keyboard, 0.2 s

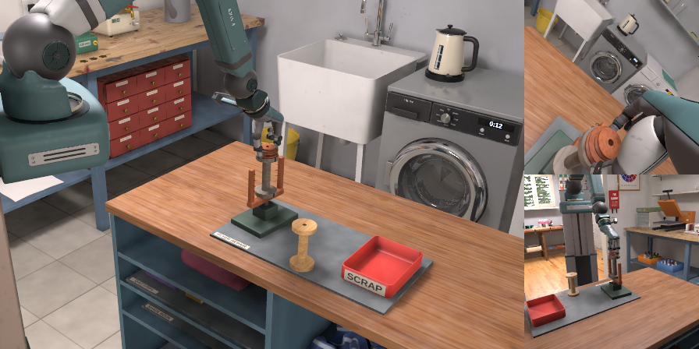R 34 648 1441, 1 100 -1, 68 0 73, 29, tips 14 16 124, 15 75 125, 6 45 63. Camera 867, 1 45 89, 100 -3 0

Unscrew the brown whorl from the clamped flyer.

> a1 w1 k2 q6 l3 x15
